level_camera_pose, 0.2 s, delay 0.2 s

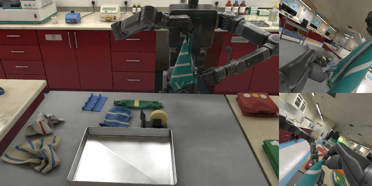R 234 328 1105, 57 81 16, 82 -58 -1, 0, tips 14 42 125, 18 52 126, 7 45 63, -10 43 56, -22 42 51. L 288 525 1059, -95 28 17, 23 20 95, 10, tips 15 -29 124, 15 -65 125, 6 -44 74, -10 -40 66, -21 -39 60. Base. Camera 1520, 0 51 86, 100 0 0
R559582526557581516582442499000t500500500i500500500m500500500r500500500l500500500 L572631515405528517523520595010t500500500i500500500m500500500r500500500l500500500 B500500500

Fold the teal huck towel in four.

Rt503516494i502484493 L566633516405528516522520595012t500502500i500499500m500500501r500500501l500500501
